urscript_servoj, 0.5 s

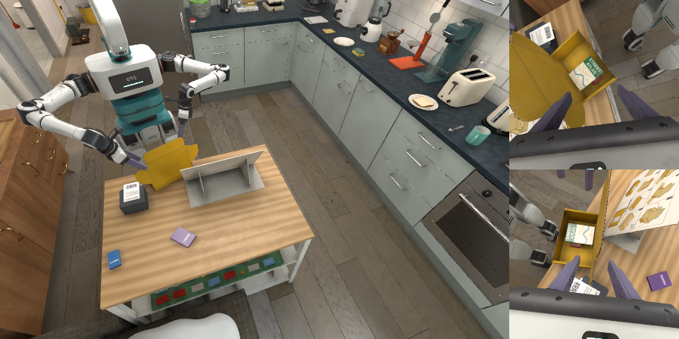R joints 105 39 -108 79 -52 71 -65, 530 -139 1004, -6 47 -88, 99 11 0, 64. L joints 80 49 -76 118 -88 78 -47, 410 102 972, 6 -36 -93, -90 38 -20, 103. Torso joints 376. Base. Camera 1485 -149 1913, -53 37 -76, 55 83 2
servoj([1.8288, 0.6879, -1.8833, 1.3773, -0.9019, 1.2401, -1.1332]) # right
rq_move(128) # right
servoj([1.4041, 0.8589, -1.3323, 2.0594, -1.5304, 1.3554, -0.8205]) # left
rq_move(49) # left
set_torso([0.376])
set_base([0.000, 0.000, 0.0000])

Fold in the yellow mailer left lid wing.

servoj([1.7865, 0.5306, -1.9383, 1.4277, -0.9769, 1.0739, -0.9688]) # right
servoj([1.2934, 1.0759, -1.2309, 2.0035, -1.3083, 1.1951, -0.6978]) # left
set_torso([0.377])
set_base([0.000, 0.000, -0.0001])
